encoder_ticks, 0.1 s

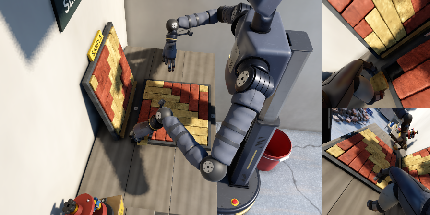R joints 14 61 -27 107 93 -73 -68, 393 -281 97, 0 -2 -100, 0 100 -2, 56, tips 15 11 125, 24 82 125, 6 82 126, -10 40 66, -22 39 59. L joints 27 49 -55 114 19 -69 61, 485 217 53, -2 0 -100, -100 -4 2, 44, tips 15 -17 124, 23 -76 125, 6 -76 125, -10 -43 56, -22 -42 51. Torso joints 800. Base. Camera 327 996 1176, 6 -66 -75, -99 -12 2
2203,2746,1741,3267,3107,1219,1276,56,15,11,125,24,82,125,6,82,126,-10,40,66,-22,39,59,2359,2608,1420,3342,2260,1263,2743,44,15,-17,124,23,-76,125,6,-76,125,-10,-43,56,-22,-42,51,800,0,0,2048

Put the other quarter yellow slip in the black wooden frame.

2223,2764,1767,3160,3171,1172,1170,56,15,11,125,24,82,125,6,82,126,-10,41,66,-21,39,59,2402,2540,1392,3305,2251,1234,2736,29,18,-58,111,21,-55,120,5,-56,118,-11,-43,56,-22,-42,51,800,0,0,2048
